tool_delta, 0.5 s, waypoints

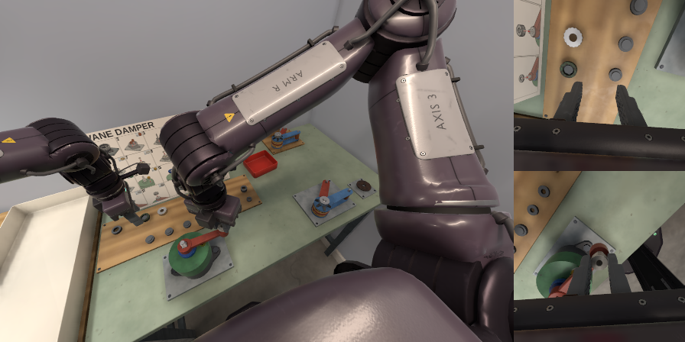R -91 419 203, 2 100 1, 95 -2 -32, 20. L -362 466 258, 0 100 0, 58 0 -81, 43. Base. Camera 571, 0 73 69, 100 0 0

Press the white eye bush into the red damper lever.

R501502509506495500480 L500500500 B500500500
